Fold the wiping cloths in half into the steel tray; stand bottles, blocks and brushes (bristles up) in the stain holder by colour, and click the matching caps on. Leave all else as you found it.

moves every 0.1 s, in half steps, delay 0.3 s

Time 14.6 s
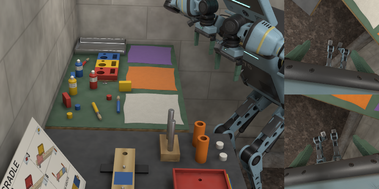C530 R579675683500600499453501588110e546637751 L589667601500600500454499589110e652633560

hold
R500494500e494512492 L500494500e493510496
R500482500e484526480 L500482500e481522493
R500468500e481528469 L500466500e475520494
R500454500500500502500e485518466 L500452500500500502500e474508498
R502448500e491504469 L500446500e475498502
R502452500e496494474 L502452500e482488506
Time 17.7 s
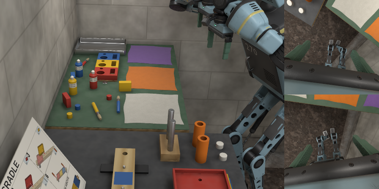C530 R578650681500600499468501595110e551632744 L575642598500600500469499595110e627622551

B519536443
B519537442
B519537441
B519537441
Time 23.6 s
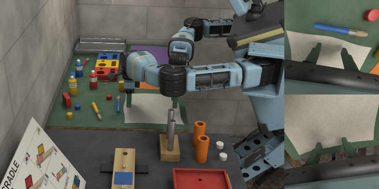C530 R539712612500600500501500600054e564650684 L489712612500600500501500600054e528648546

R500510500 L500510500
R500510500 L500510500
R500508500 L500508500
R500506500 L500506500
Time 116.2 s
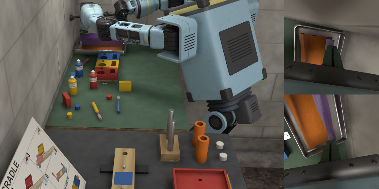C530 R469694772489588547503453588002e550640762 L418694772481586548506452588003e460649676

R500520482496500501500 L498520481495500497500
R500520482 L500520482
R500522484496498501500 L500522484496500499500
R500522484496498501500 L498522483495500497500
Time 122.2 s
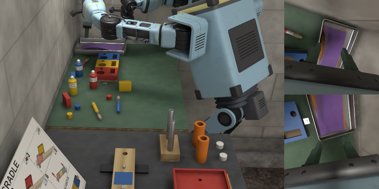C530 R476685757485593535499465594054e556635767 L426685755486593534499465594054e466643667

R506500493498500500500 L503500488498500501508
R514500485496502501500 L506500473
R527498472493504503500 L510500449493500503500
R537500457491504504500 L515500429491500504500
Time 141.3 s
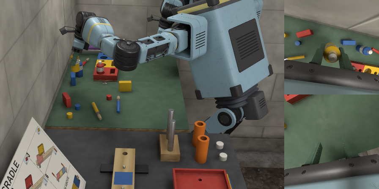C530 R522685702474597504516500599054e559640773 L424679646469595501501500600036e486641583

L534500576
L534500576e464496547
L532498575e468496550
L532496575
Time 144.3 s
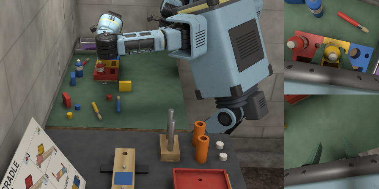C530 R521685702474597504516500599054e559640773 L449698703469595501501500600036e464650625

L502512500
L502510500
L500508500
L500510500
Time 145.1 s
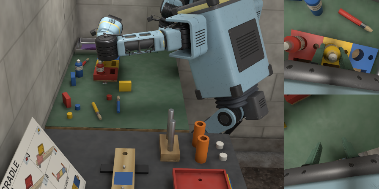C530 R521685702474597504516500599054e559640773 L449703703469595501501500600036e464651625

L500510500
L500510500
L500510500
L500500500
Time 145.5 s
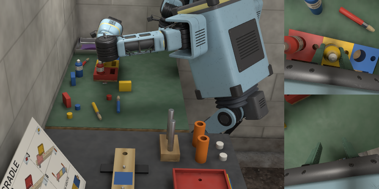C530 R521685702474597504516500599054e559640773 L449705703469595501501500600036e465652625

hold
hold
hold
hold
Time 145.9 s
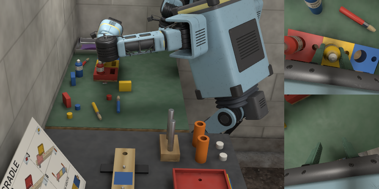C530 R522685702474597504516500599054e559640773 L449706703469595500501500600036e465653625

hold
L500500498500500500520
hold
L500500500
hold
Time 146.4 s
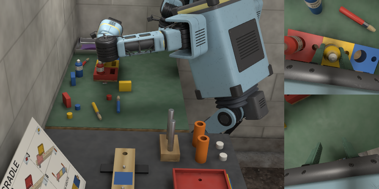C530 R521685702474597504516500599054e559640773 L449706703469595501501500600037e465653625

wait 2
L500492500
L500482500
L500466500
L500452500498500500500
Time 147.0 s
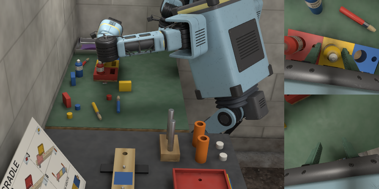C530 R521685702474597504516500599054e559640773 L449706703469595501501500600056e465653625

L500442500
L498442501
L493446496
L484456490
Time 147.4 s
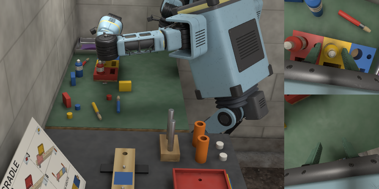C530 R521685702474597504516500599054e559640773 L449699703469595500501500600056e464650625

L466470478
L451486466
L442496460
L436500456
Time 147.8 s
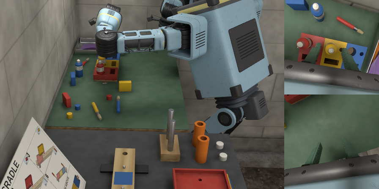C530 R522685702474597504516500599054e559640773 L447688702469595500501500600056e464646625

L436502458
L438504459
L451510466
L465520475
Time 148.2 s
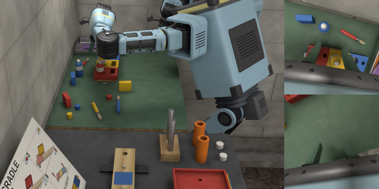C530 R521685702474597504516500599054e559640773 L435686694470595500501500600056e466646618

L480530489500500502500
L493534496
L498528500
L500516500
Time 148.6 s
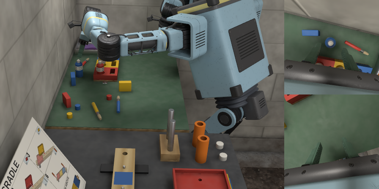C530 R521685702474597504516500599054e559640773 L424688686470595500501500600056e467646614

L500508500
hold
hold
hold
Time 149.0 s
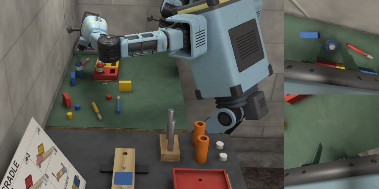C530 R521685702474597504516500599054e559640773 L423694686469595500501500600056e467648613

L500504502
L498510501
L498522501e500500500
L496530501
L494534501
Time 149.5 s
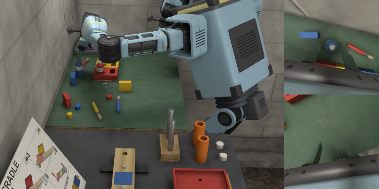C530 R522685702474597504516500599054e559640773 L423694686469595500501500600056e467648613

L494536501
L496534501
L496532501
L496524499
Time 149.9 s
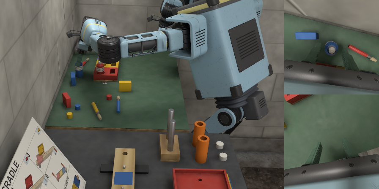C530 R522685702474597504516500599054e559640773 L422700686469595500501500600056e467649614

L498514500
L500506500
L500502500
hold
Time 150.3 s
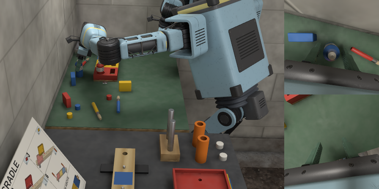C530 R521685702474597504516500599054e559640773 L421707686469595500501500600056e467651614

hold
L500500500500500500494
hold
L500500500500500500494
hold
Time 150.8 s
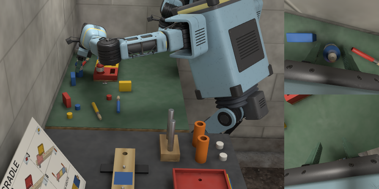C530 R522685702474597504516500599054e559640773 L421708686469595500501500600056e467651614

L500500500500500500494
hold
L500500500500500500494
hold
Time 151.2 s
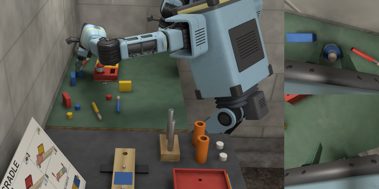C530 R522685702474597504516500599054e559640773 L421708686469595500501500600045e467651614

hold
L500500500500500500494
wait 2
L500492500
L500482500
L502468500
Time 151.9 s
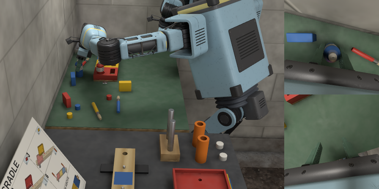C530 R522685702474597504516500599054e559640773 L421708686469595500501500600036e467651614

L504458501
L504454507
L506458518
L509472539
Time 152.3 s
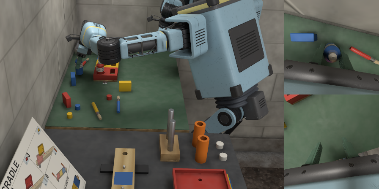C530 R521685702474597504516500599054e559640773 L421703686469595500501500600036e467650614

L511484558
L514492571e484496560
L515496575
L515496577
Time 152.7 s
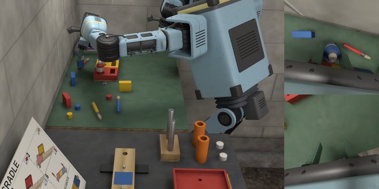C530 R522685702474597504516500599054e559640773 L423696692469595500501500600036e466649618

L515496575502500500500
L517496574
L520498571
L527498558
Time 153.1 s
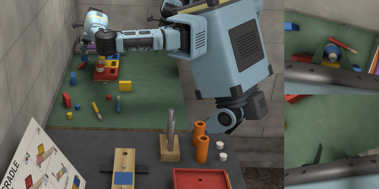C530 R521685702474597504516500599054e559640773 L426695709469595500501500600036e463648632

L535498543
L545500527
L554502515
L560502508
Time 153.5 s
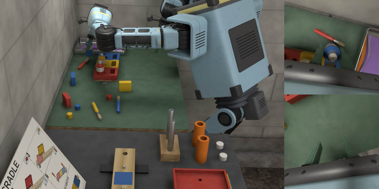C530 R521685702474597504516500599054e559640773 L432694722469595500501500600036e462649645

L558502506
L547504503
L533508502
L516510500
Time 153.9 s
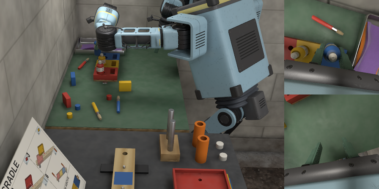C530 R521685702474597504516500599054e559640773 L443694725469595500501500600036e463650648

L506508501
hold
hold
hold
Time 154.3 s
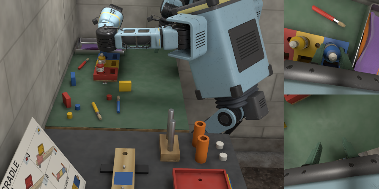C530 R521685702474597504516500599054e559640773 L449696726469595500501500600036e463651648

L500502500
L500506500
L500510498
L500510498
L500510500
L500510500
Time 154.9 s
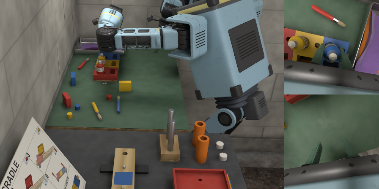C530 R521685702474597504516500599054e559640773 L449697726469595500501500600036e463651649

L500510500
L500510500
L500510500
L500510500
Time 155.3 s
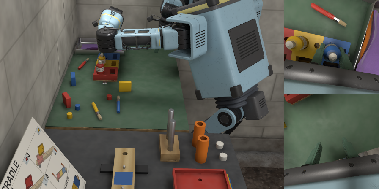C530 R521685702474597504516500599054e559640773 L449699726469595500501500600036e463652648

L500510500
L500512500
L500512500
L500510500
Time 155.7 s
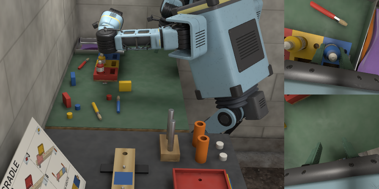C530 R521685702474597504516500599054e559640773 L449702726469595500501500600036e463653648

L500508500
L500510500
L500510500
L500510500
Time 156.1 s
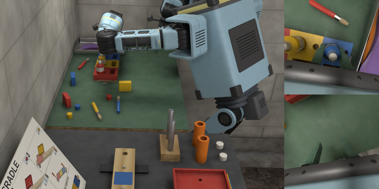C530 R521685702474597504516500599054e559640773 L449704726469595500501500600036e463654648

L500508500
L500500500
hold
hold
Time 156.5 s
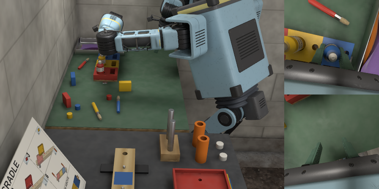C530 R522685702474597504516500599054e559640773 L449706726469595500501500600036e463655648

hold
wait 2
L500500500498500500520
hold
hold
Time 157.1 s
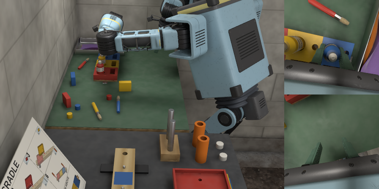C530 R522685702474597504516500599054e559640773 L449706726469595500501500600036e463655648

hold
hold
hold
L500492500
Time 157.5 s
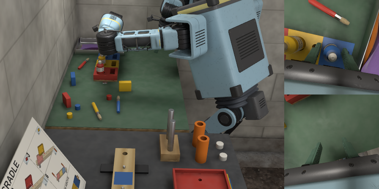C530 R521685702474597504516500599054e559640773 L449706726469595499501501600056e463655648

L500482500
L500466500502500500500
L500452500
L500444498
L500442498
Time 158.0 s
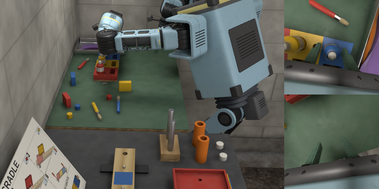C530 R521685702474597504516500599054e559640773 L449703726469595500501501600056e463654649

L497446495
L491454486500500500520
L482470465500496500500
L472482446500494500500
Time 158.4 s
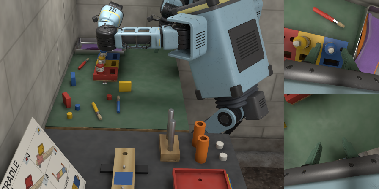C530 R522685702474597504516500599054e559640773 L449691726469595501501500600056e463650648

L464494434500492500500
L462500427500492500500
L461504423500492498500
L461502423500492498500
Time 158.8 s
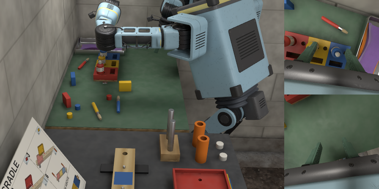C530 R522685702474597504516500599054e559640773 L445685717469595500498500600076e462647642

L458502424500490500500
L458502424498492500500
L460502425498492500500
L460502425500492500500
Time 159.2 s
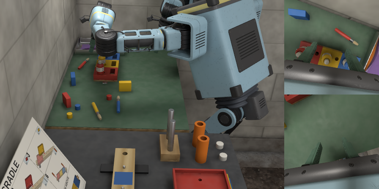C530 R521685702474597504516500599054e559640773 L436685700470595498492499600076e464647627

L460502425500492500500
L462504427500492500500
L468510437500492500500
L475520449
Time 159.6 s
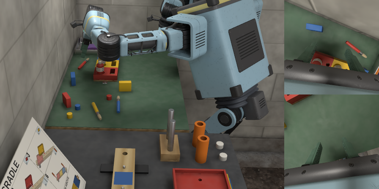C530 R521685702474597504516500599054e559640773 L427686684470595496486499599076e467646615

L482530465
L489538475
L492540480
L493536484
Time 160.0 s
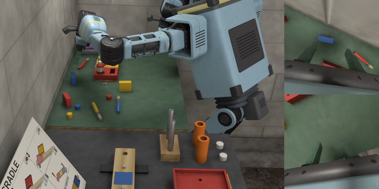C530 R522685702474597504516500599054e559640773 L420689671471595495481499598076e471646606

L495526488
L496516491
L499508496
hold
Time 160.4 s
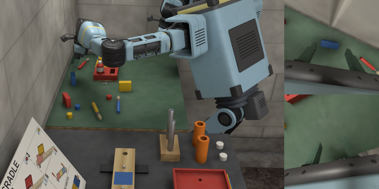C530 R521685702474597504516500599054e559640773 L418697667470595495481499598076e472647602

hold
hold
L500504502
L500508502500498498500
L498516500
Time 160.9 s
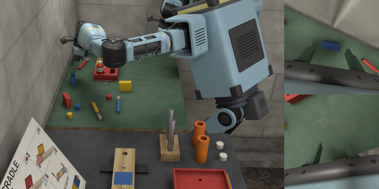C530 R521685702474597504516500599054e559640773 L418699666470595495481499598076e473648601

L499522498
L500526500498500500500
L498528500
L498526500
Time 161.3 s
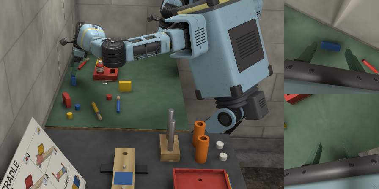C530 R522685702474597504516500599054e559640773 L418701666471596495480499598076e473648602

L500524500500498500500e497496505
L500518500e497496505
L498510500
hold
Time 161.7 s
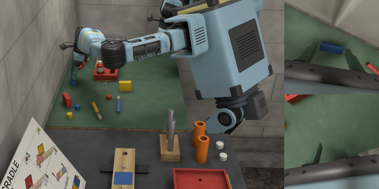C530 R521685702474597504516500599054e559640773 L418707666472596494480500598076e472650603

hold
hold
L502500500500500498493
hold
L500500500500500500493
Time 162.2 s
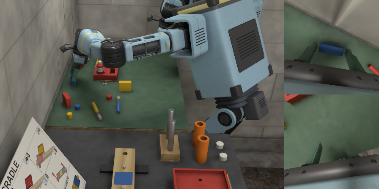C530 R521685702474597504516500599054e559640773 L417709666471596494480500598076e472649603

hold
L500500500500500500493
hold
L500500500500500500493
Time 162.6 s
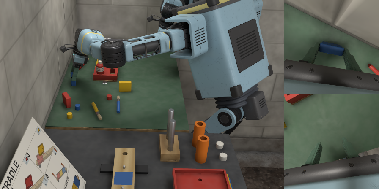C530 R521685702474597504516500599054e559640773 L418709666472596494480500598063e472649603

hold
L500500500500500500493
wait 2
L500490500
L502478500
L502460500
L502446500
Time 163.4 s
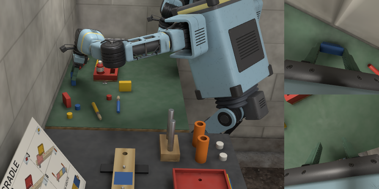C530 R522685702474597504516500599054e559640773 L418709666472596494480500598057e472649603

L503436503
L504434501
L504432501
L505434503
